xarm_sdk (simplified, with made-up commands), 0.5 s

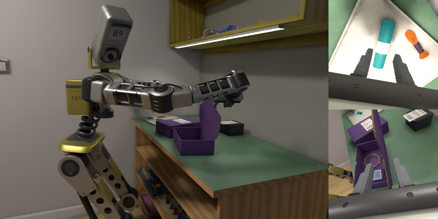R 583 -120 250, -10 84 -53, 99 11 -2, 40. L 271 649 77, 0 0 -100, 60 80 0, 42. Base. Camera 325 -1144 400, 1 99 -17, 100 0 2
right.set_servo_cartesian([582.6, -120.0, 249.9, -177.7, -58.1, 94.1])
right.set_gripper_position(308)
left.set_servo_cartesian([271.5, 648.9, 77.3, -179.9, -0.1, 142.9])
left.set_gripper_position(321)
base.move(0.0, 0.0, 0.0)

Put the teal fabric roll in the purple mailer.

right.set_servo_cartesian([582.4, -120.2, 250.0, -177.7, -58.1, 94.1])
left.set_servo_cartesian([275.3, 644.3, 19.4, -180.0, 0.0, 142.9])
